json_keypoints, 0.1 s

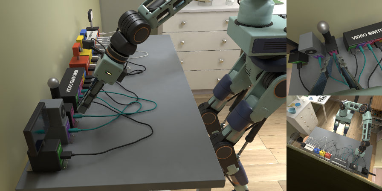R 680 406 876, 57 0 -82, 0 -100 -1, 17. Base. Camera 516 1093 1313, -2 -86 -51, -100 3 -2
{"arm": {"points": [611.4, 405.2, 974.1, 680.0, 424.5, 875.8, 679.9, 387.0, 875.4]}, "base": [0.0, 0.0, 0.000]}

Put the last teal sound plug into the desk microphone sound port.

{"arm": {"points": [583.2, 405.3, 1013.1, 651.6, 424.7, 914.6, 651.4, 386.6, 914.3]}, "base": [-0.1, -0.1, 0.000]}
